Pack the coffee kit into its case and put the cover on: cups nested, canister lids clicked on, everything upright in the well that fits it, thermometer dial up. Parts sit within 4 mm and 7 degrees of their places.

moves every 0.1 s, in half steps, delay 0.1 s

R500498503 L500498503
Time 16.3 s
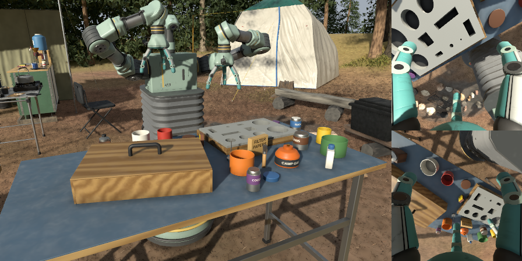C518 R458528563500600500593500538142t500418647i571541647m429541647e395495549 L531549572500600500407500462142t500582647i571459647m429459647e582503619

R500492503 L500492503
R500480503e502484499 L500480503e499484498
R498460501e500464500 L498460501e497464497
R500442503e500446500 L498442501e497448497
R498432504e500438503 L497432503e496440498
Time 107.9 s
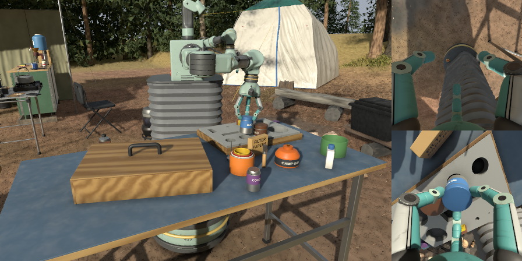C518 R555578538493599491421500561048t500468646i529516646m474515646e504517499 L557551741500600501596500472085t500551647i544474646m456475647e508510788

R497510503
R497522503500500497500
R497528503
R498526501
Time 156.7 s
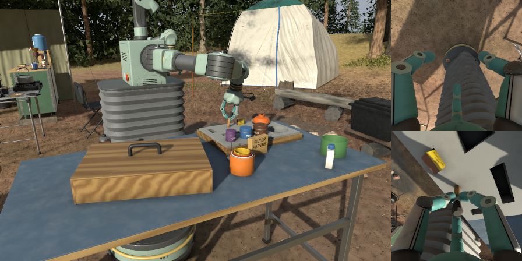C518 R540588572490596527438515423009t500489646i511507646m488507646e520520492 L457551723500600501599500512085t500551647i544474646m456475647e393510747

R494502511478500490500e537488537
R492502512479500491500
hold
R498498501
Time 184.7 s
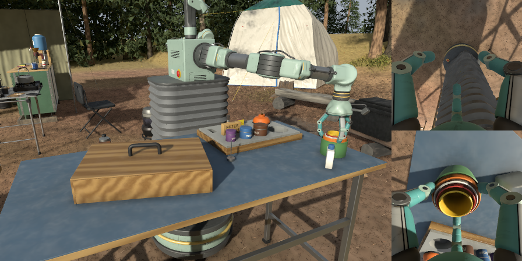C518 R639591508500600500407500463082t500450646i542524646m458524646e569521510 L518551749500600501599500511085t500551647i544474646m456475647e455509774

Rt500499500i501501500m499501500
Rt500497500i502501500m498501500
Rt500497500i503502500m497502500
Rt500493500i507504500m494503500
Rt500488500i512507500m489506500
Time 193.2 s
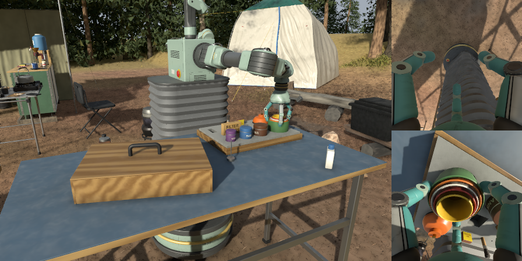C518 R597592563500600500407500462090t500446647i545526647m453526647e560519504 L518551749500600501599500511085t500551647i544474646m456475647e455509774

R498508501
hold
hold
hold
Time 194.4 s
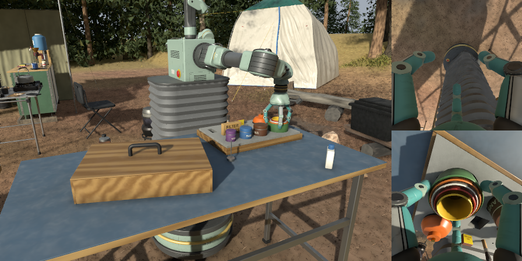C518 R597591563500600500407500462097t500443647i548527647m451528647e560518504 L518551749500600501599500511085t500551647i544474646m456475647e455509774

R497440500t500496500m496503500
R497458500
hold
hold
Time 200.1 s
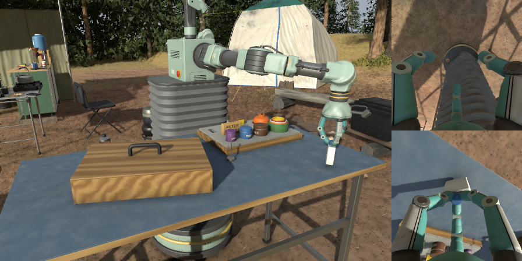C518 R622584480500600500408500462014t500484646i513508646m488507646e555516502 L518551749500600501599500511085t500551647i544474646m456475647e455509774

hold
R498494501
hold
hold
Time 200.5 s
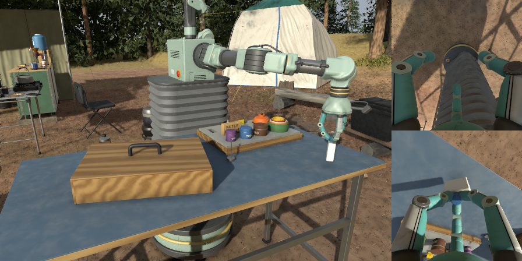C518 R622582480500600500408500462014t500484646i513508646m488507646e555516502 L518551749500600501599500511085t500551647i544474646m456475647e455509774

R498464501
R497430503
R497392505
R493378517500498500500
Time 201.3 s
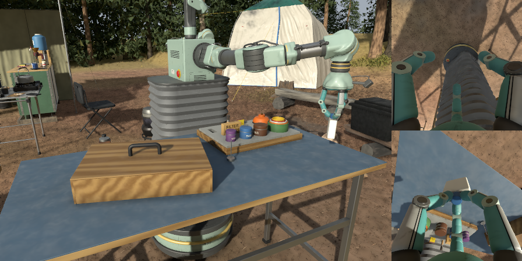C518 R621559487501600500411501454014t500484646i513508646m488507646e552513501 L518551749500600501599500511085t500551647i544474646m456475647e455509774

R473488619500452500500e475500490
R472494624501452502500e485500495
R472496624501452502500e496500498
R474498626501452502500e503504500
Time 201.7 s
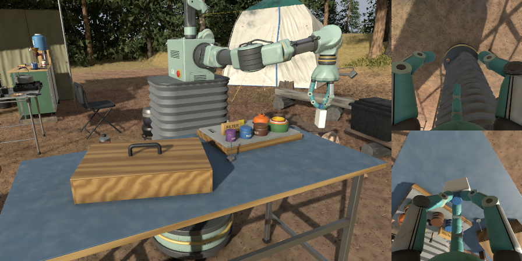C518 R618557504501600499425500434014t500484646i513508646m488507646e548513499 L518551749500600501599500511085t500551647i544474646m456475647e455509774

R474498626501452502500
R474498626503452500500
R474496626503452500500
R474496623503452500500
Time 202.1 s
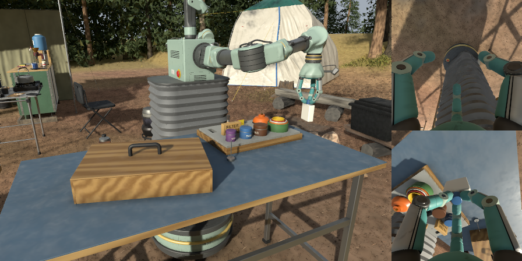C518 R613557528500600500449500414014t500484646i513508646m488507646e551513500 L518551749500600501599500511085t500551647i544474646m456475647e455509774

R474496623501452502500
R474496623501452502500
R475496624500452500500
R474496623500450500500
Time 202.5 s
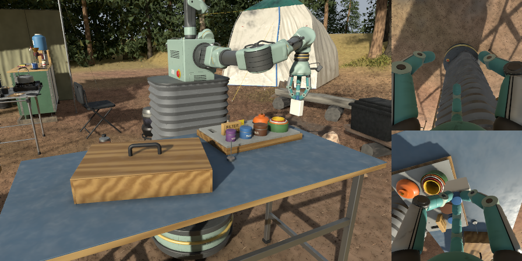C518 R609557549500600500475500403014t500484646i513508646m488507646e559515504 L518551749500600501599500511085t500551647i544474646m456475647e455509774

R474496623500452500500
R475496622501452502500
R474496623501452502500e586506563 Le503500500
R474496623503452500500i481488488m519488488
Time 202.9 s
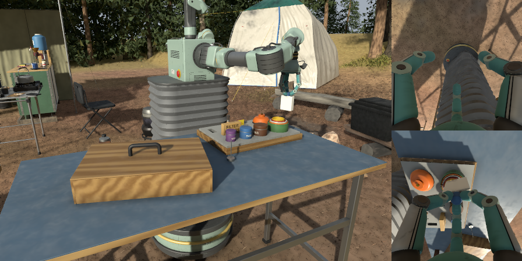C518 R605557570500600500504500400014t500484646i513508646m488507646e573517513 L518551749500600501599500511085t500551647i544474646m456475647e455509774

R474494623502452499500
R474496623502452499500
R475496622500452500500
R476496619501452502500
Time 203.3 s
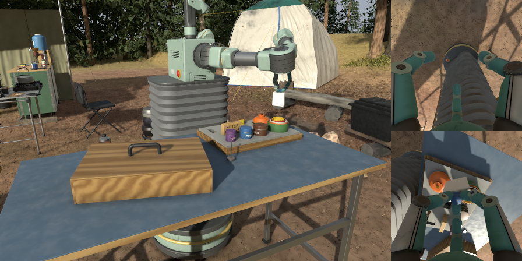C518 R601557591501600500532500405014t500484646i513507646m488507646e588517528 L518551749500600501599500511085t500551647i544474646m456475647e455509774

R478496603501458502500
R481496582501466502500
R488496550
hold
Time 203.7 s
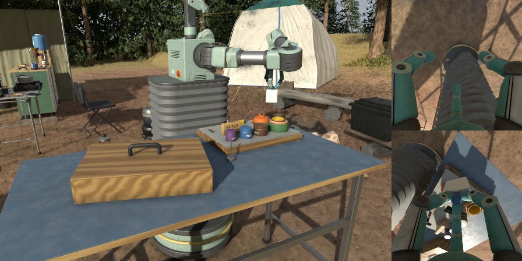C518 R598557607500600500552500414014t500484646i513507646m488507646e596517540 L518551749500600501599500511085t500551647i544474646m456475647e455509774

R497498505502498499500
hold
hold
B500500499
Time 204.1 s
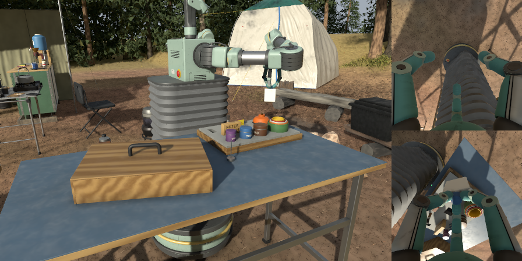C518 R597557610500600500555500416014t500484646i513507646m488507646e598517543 L518551749500600501599500511085t500551647i544474646m456475647e455510774

B499501493
B498504481
R497496497 B496507466
B494510453
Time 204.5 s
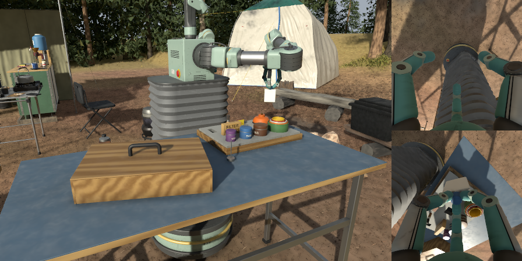C518 R596557607500600500552500415014t500484646i513507646m488507646e592517538 L522551749500600501600500508085t500551647i544474646m456475647e460510776

B492512441
B492514432
B491515425
B491516421
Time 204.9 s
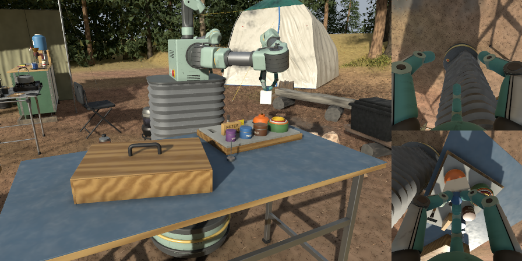C518 R585557593500600500537500407014t500484646i513507646m488507646e569517524 L536551745500600501600500491085t500551647i544474646m456475647e482510782

B491516419
B491516421
B491515427
B492514434
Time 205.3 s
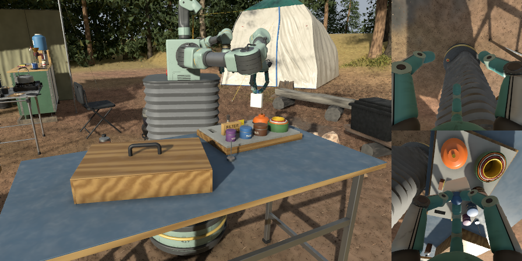C518 R569557576500600500515500401014t500484646i513507646m488507646e538517514 L555551735500600500595500469085t500551647i544474646m456475647e510509784

B494512444
B495509456
B496506470
B498503484
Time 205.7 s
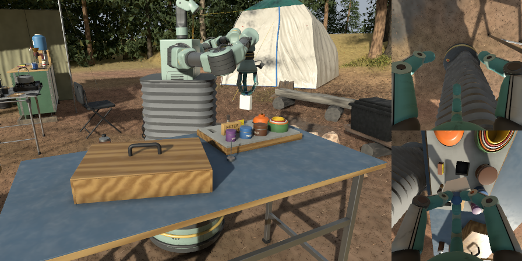C518 R556557568500600500501500400014t500484646i513507646m488507646e518517511 L565551728500600500589500455085t500551647i544474646m456475647e526509782

B500500491
B500499485
B499498471
B498497456
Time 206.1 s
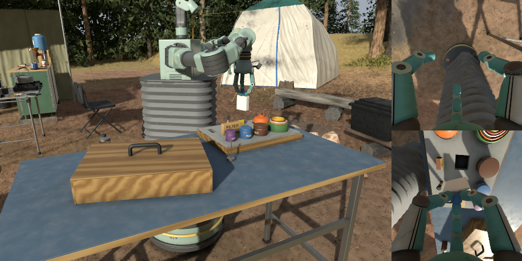C518 R552557565500600500496500400014t500484646i513507646m488507646e512517509 L569551724500600500587500451085t500551647i544474646m456475647e533510780

B498496444
B498496433
Rm518487488 B498496425
B498496421
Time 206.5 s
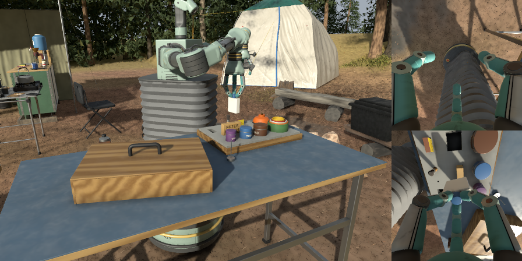C518 R536557552500600500480500402014t500484646i513507646m487507646e485517503 L579551706500600500578500438085t500551647i544474646m456475647e554510766

B498495420
B498495422
B498495426
B498496433
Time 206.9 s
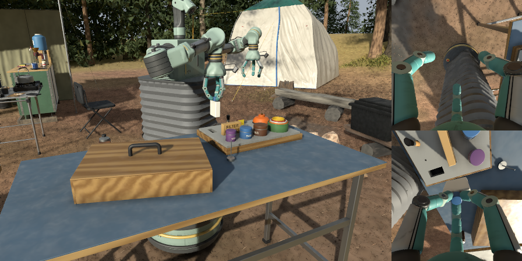C518 R513557539500600500459500409014t500484646i513507646m487507646e453517502 L588551680500600500563500422085t500551647i544474646m456475647e577510744

B498497444
B498498457
B499498471
B500499485
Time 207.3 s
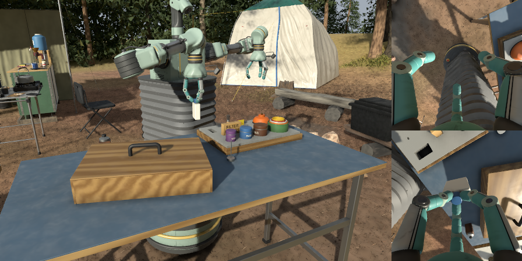C518 R496557533500600500446500416014t500484646i513507646m487507646e433517505 L591551661501600500550500414085t500551647i544474646m456475647e588509728

hold
hold
hold
hold
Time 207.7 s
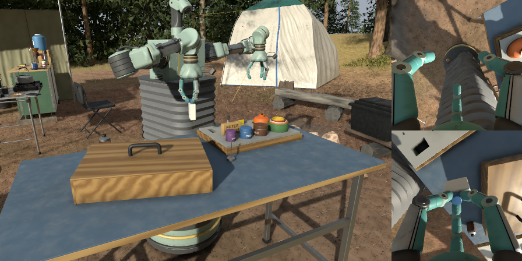C518 R494557532500600500445500417014t500484646i513507646m487507646e432517505 L591551659500600500549500413085t500551647i544474646m456475647e589509727

hold
hold
hold
R514500522503494495500
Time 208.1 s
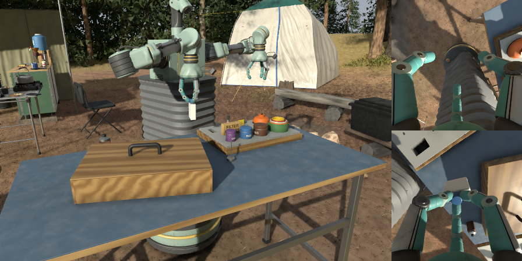C518 R494557533500600500445500417014t500484646i513507646m487507646e432517505 L591551659500600500549500413085t500551647i544474646m456475647e589510727

R532502546508486491500
R554504575514478485500
R566506589516474481500
R571512597519472479500
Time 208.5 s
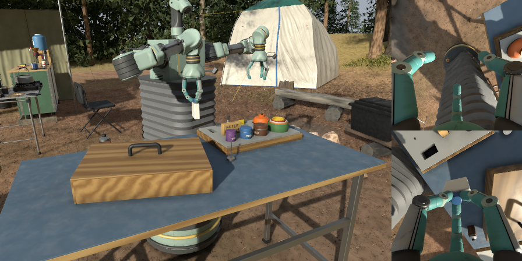C518 R500557541505600505452507413014t500484646i513507646m487507646e441521505 L591551659501600500549500413085t500551647i544474646m456475647e589510727

R568522594519472479500
R557546578514478483500e559572513
R540570558511484488500e538580517
R520582533
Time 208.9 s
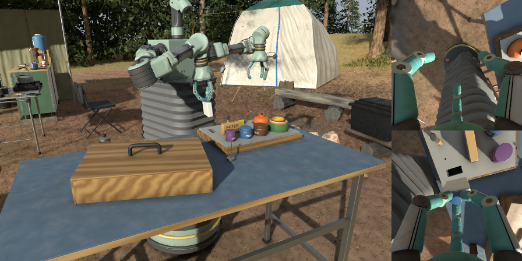C518 R511561554514598515466519408014t500484646i513507646m487507646e450528506 L591551659500600500549500413085t500551647i544474646m456475647e589509727

R507576515
R498550504
hold
hold
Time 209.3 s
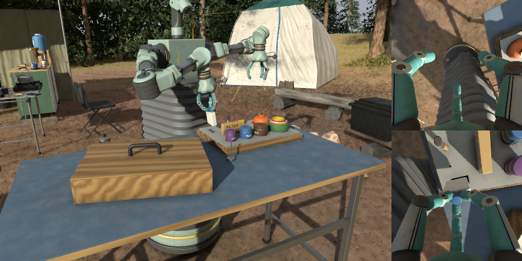C518 R514575559516597518469522407014t500484646i513507646m487507646e451539509 L591551659500600500549500413085t500551647i544474646m456475647e589509728

hold
hold
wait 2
R496498498t500516491i482488488m518488488
hold
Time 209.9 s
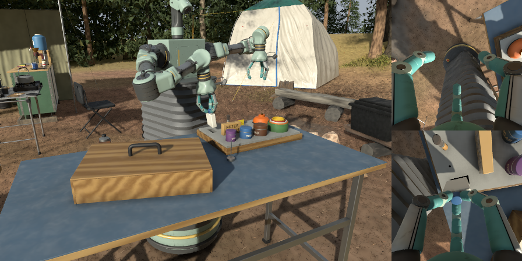C518 R514575559516597518469522407014t500484646i513507646m487507646e451539509 L591551659500600500549500413085t500551647i544474646m456475647e589509728

hold
hold
R500510500
R502524499
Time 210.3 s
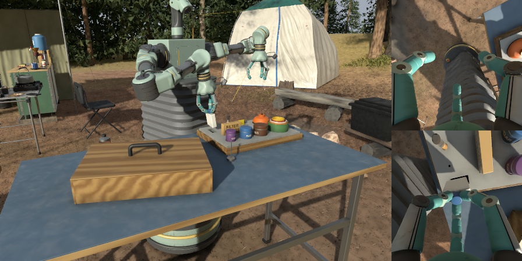C518 R514575559516597518469522407014t500484646i513507646m487507646e450539509 L591551659500600500549500413085t500551647i544474646m456475647e589509728

R500530500
R499526498
R497514497
R495504494
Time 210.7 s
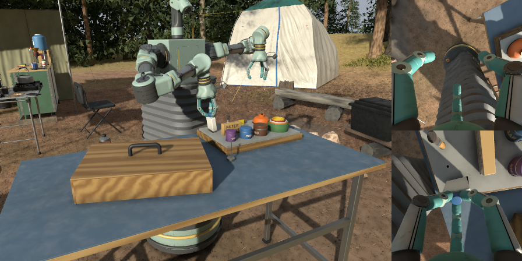C518 R514580558516597518469522407014t500484646i513507646m487507646e449542509 L591551659500600500549500413085t500551647i544474646m456475647e589509728

R495500491
R493498492498500501500
R500502500492500507500
R509506511485500513500
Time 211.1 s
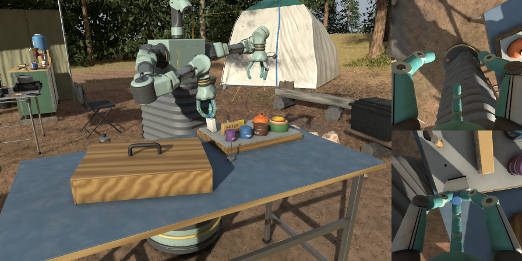C518 R514581557515597517469521407014t500484646i513507646m487507646e449542509 L591551659500600500549500413085t500551647i544474646m456475647e589509728

R515512521479500521500
R519516526477502522500
R515520521479500518500
R510522515485500513500
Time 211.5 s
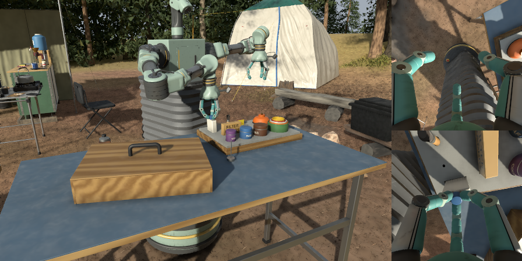C518 R517584560503600505467506406014t500484646i514507646m487507646e464538511 L591551659500600500549500413085t500551647i544474646m456475647e589509727

R502522509
R498518504
R496512501
hold
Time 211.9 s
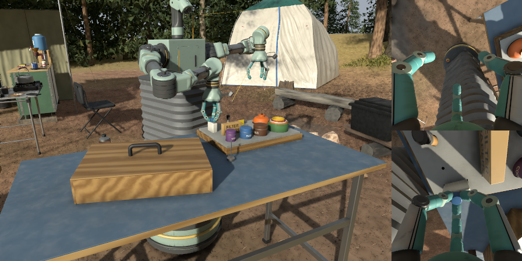C518 R517588561500600501467501406014t500484646i514507646m487507646e467539512 L591551659500600500549500413085t500551647i544474646m456475647e589509727

hold
hold
R497496500t500508496i491494495m510494495
R497494500t500501500i499500500m501500500
R497492500t500499500i501501500m499501500
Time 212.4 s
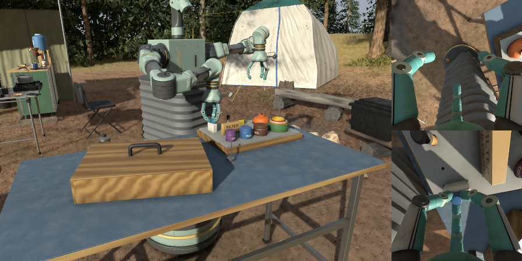C518 R517588561500600501467501406016t500483646i514507646m487507647e467539512 L591551660500600500549500413085t500551647i544474646m456475647e589509727

R497488500t500498500i502501500m498501500
R498472501t500496499i503501499m497501499
R498456501t500494499i505503499m494503499
R498460501t500495500i504503500
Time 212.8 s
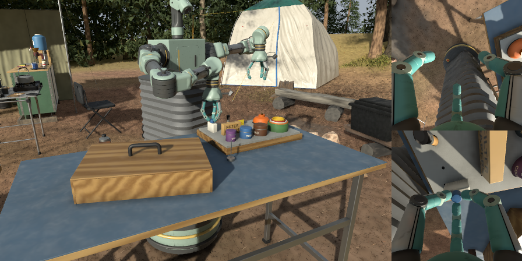C518 R517584561500600502467501405023t500479646i517509646m484509646e468536512 L591551659500600500549500413085t500551647i544474646m456475647e589509727

R497476500t500498501
Rm498502501
hold
hold
R500476487500506500500t500496500i504502500m497502500e497492497
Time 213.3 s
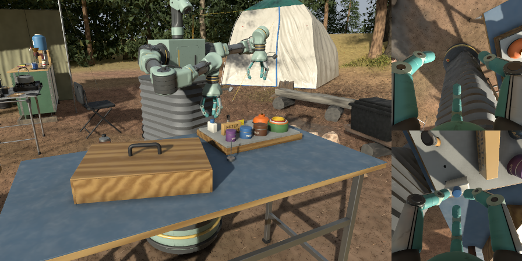C518 R517581561500600502467501405030t500477647i520511646m479512647e468534512 L591551659500600500549500413085t500551647i544474646m456475647e589509727

R503458473500510500500t500492500i507504500m494504500
R512452440500514500500
R516464412499516498500
R522480388500516500500
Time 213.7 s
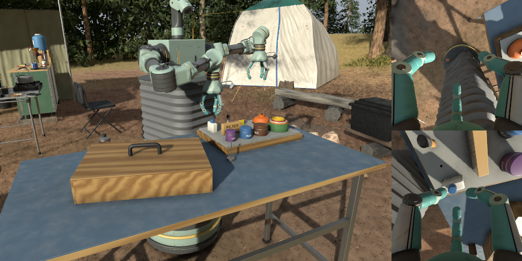C518 R518576557500600502463501407042t500470647i525514646m475515647e467531511 L591551660500600500549500413085t500551647i544474646m456475647e589510727

R525490378499516498500
R525496376498516501500
R525498376497516500500e479488494
R526498377497516500500
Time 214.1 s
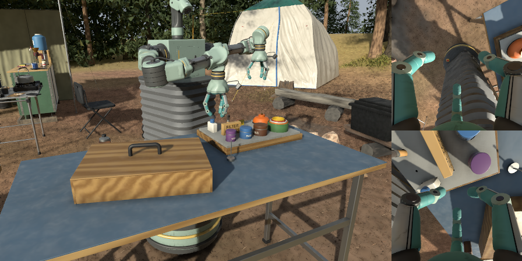C518 R523574535500600501453501412046t500469647i526515646m473516647e459525508 L591551659501600500549500413085t500551647i544474646m456475647e589510727

R526498377499516498500
R525498376499516498500
R523500377499516498500
R523512383497516500500
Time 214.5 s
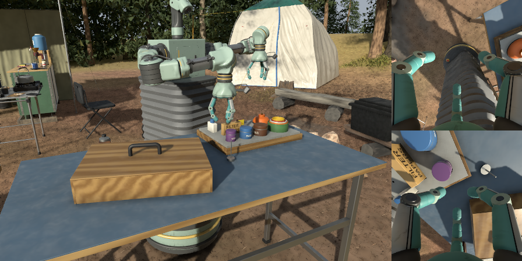C518 R528574514500600501445501416046t500469647i526515646m473516647e459523507 L591551659500600500549500413085t500551647i544474646m456475647e589510728

R522528397497516500500
R515544426
R507552457
R503540482
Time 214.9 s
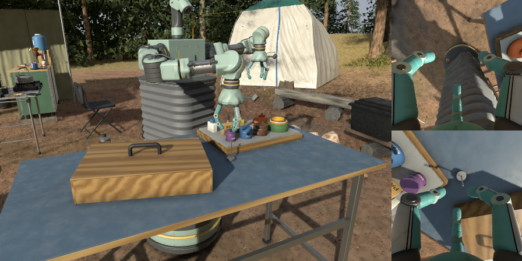C518 R532579497500600501439500421046t500469647i527515646m473516647e463525509 L591551659500600500549500413085t500551647i544474646m456475647e589510728

hold
hold
hold
hold
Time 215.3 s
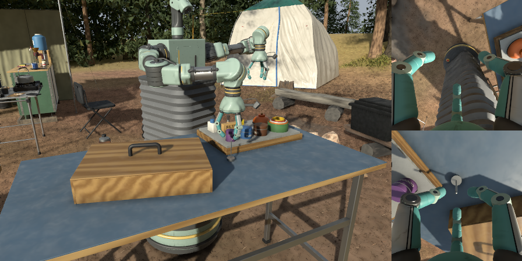C518 R532583496500600500439500421046t500469647i527515646m473516647e463526509 L591551659500600500549500413085t500551647i544474646m456475647e589510728

hold
R497522500
R496546501
R496568501e505550509
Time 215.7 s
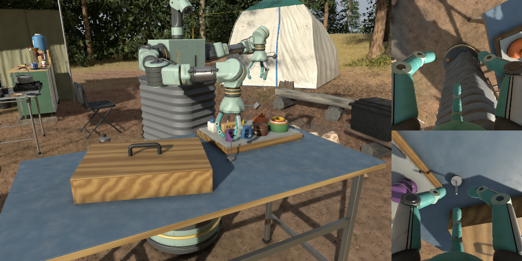C518 R532587496500600500439500421046t500469647i527515646m473516647e463528509 L591551660500600500549500413085t500551647i544474646m456475647e589510728

R497572503
R498574501
R498574501
R497570500
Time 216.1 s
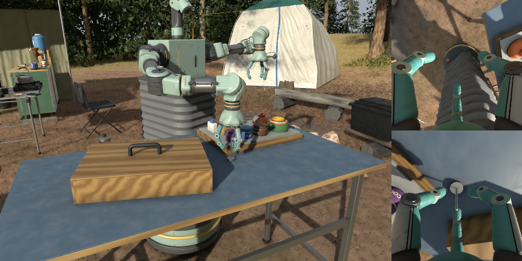C518 R532599496500600500439500421046t500469647i527515646m473516647e463537511 L591551659500600500549500413085t500551647i544474646m456475647e589510728

R496562501499500498500
R496542501
hold
hold
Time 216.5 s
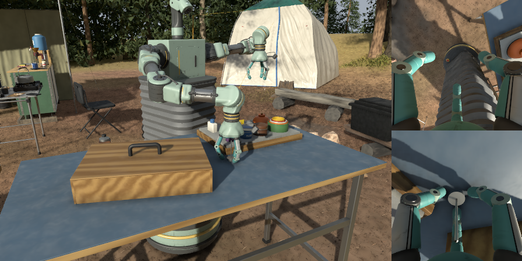C518 R532608496500600500438500421046t500469647i527515646m473516647e463541512 L591551659500600500549500413085t500551647i544474646m456475647e589510728

hold
hold
Rt500505500i497498500m503497500
Ri496498500m504497500
Rt500505500
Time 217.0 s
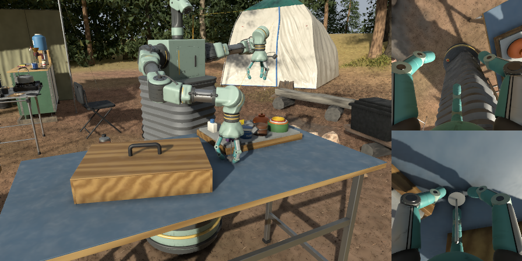C518 R532608496500600500439500421043t500471647i525514646m474515647e464541512 L591551660500600500549500413085t500551647i544474646m456475647e589510727

Rt500505500i496498500m504497500
Rt500505500i496498500m504497500
R497500500t500506500i496498500m504498500
R497494500t500506500i496498500m504498500
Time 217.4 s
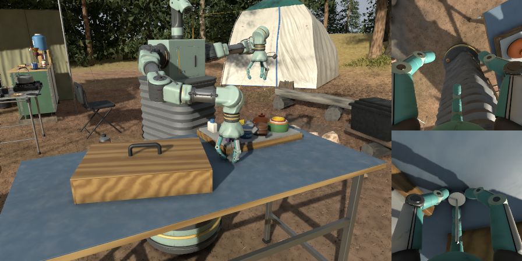C518 R532608496500600500439500421032t500477647i521512646m478512647e464541512 L591551660500600500549500413085t500551647i544474646m456475647e589510727

R496468498t500506500i496498500m504498500
R496438498t500503499i497498499m503498499
R497404500t500507496i491494495m510494495
R497392503t500511494i485490492m516490492
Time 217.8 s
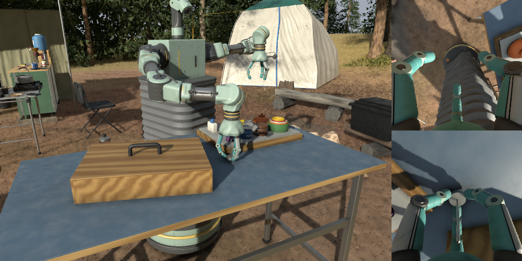C518 R532602496500600500439500421029t500479647i520512647m480512647e463537510 L591551659500600500549500413085t500551647i544474646m456475647e589510728

R497392503t500513493i484490491m517490491e502444490
R496408501t500513494m516491492
R497438500
hold
